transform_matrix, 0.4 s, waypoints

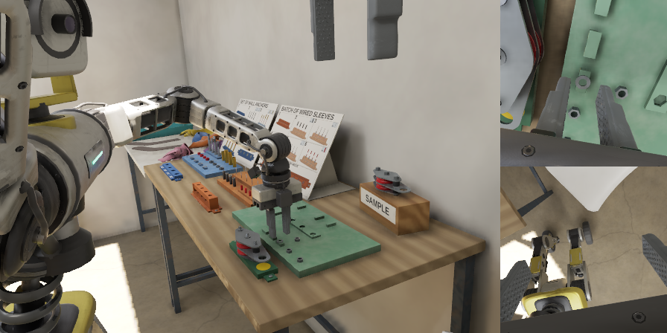R 398 -243 1310, 0 0 -100, 0 -100 0, 110. L 437 260 896, -1 1 -100, 97 24 0, 27. Base. Camera 246 -583 1308, 15 95 -27, 98 -18 -9
right matrix: 1.000 -0.002 0.001 0.398 -0.002 -1.000 0.000 -0.243 0.001 0.000 -1.000 1.310; gripper: 0.110
left matrix: -0.239 0.971 -0.005 0.437 0.971 0.239 0.011 0.260 0.012 -0.002 -1.000 0.896; gripper: 0.027
base: 0.000 0.000 0.000

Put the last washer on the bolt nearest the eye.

left matrix: -0.239 0.971 -0.002 0.437 0.971 0.239 0.009 0.260 0.009 0.000 -1.000 0.876
